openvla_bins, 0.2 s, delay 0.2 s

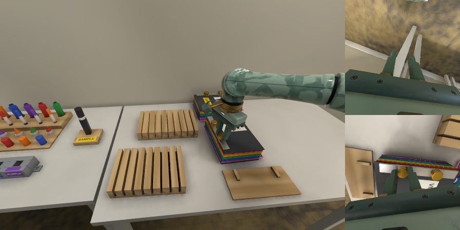R 185 73 562, -1 80 61, -45 -54 71, 24. L -190 487 475, 18 62 77, -97 24 3, 28. Base. Head -12 37. Camera 1337, 0 -80 -61

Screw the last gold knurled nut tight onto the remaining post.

128 128 128 129 92 101 79 128 128 128 128 128 128 66 128 128 128 128 128
